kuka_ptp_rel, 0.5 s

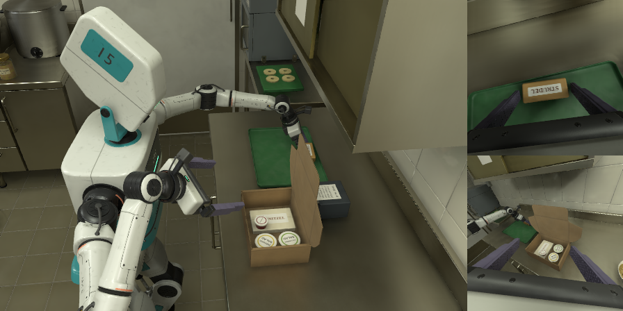R joints 76 76 -21 139 -71 73 47, 356 -155 1234, 60 61 -52, 54 -78 -31, 128. L joints 75 50 -78 54 -100 57 4, 679 471 875, 47 0 -88, 1 -100 0, 128. Torso joints 360. Base. Camera 399 -917 1916, -2 79 -61, 100 2 0

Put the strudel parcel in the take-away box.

L: PTP_REL {A1 -0.12, A2 -0.40, A3 0.04, A4 -0.73, A5 0.18, A6 -0.15, A7 -0.42}
L: GRIP(94.8)
